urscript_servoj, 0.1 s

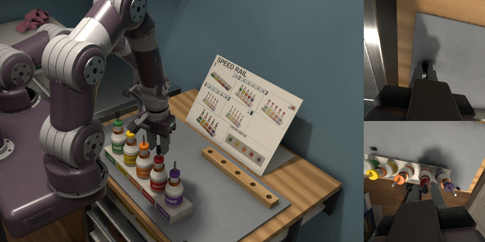R joints -20 11 40 110 0 14 0, 360 -78 1061, 9 3 -100, 35 -94 0, 32. L joints 15 83 10 42 0 45 -15, 573 324 880, -1 0 -100, 0 -100 0, 14. Torso joints 875. Base. Camera -188 -831 1806, 53 63 -57, 78 -62 4
servoj([-0.3550, 0.1857, 0.6955, 1.9229, -0.0029, 0.2405, -0.0029]) # right
rq_move(168) # right
servoj([0.2561, 1.4549, 0.1685, 0.7383, -0.0015, 0.7836, -0.2564]) # left
rq_move(217) # left
set_torso([0.875])
set_base([0.000, 0.000, 0.0000])

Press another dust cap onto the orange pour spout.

servoj([-0.3374, 0.1342, 0.6707, 1.9555, 0.0063, 0.2879, -0.0116]) # right
servoj([0.2419, 1.3298, 0.2234, 0.8467, -0.0015, 0.7456, -0.2465]) # left
rq_move(255) # left
